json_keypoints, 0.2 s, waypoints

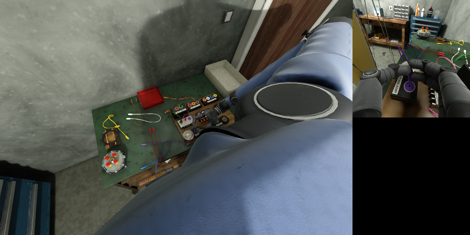R 352 -417 920, 10 93 -34, 100 -9 4, 0, tips 0 -13 159, 15 4 160, -15 12 159. Base. Head -39 58. Camera 106 -55 1743, 41 -33 -85, -63 -77 0
{"arm": {"points": [340.1, -528.8, 961.4, 342.0, -415.8, 919.7, 361.9, -417.6, 920.6], "thumb": [0.0, -12.8, 158.5], "index": [15.2, 4.0, 159.9], "middle": [-15.2, 12.1, 158.9]}, "base": [0.0, 0.0, 0.000], "head": [-0.688, 1.012]}

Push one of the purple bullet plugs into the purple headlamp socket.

{"arm": {"points": [341.5, -531.4, 953.2, 343.0, -417.9, 913.0, 362.9, -420.1, 912.6], "thumb": [0.0, -2.0, 150.9], "index": [15.2, -5.1, 154.0], "middle": [-15.2, 3.2, 154.7]}, "head": [-0.686, 1.012]}
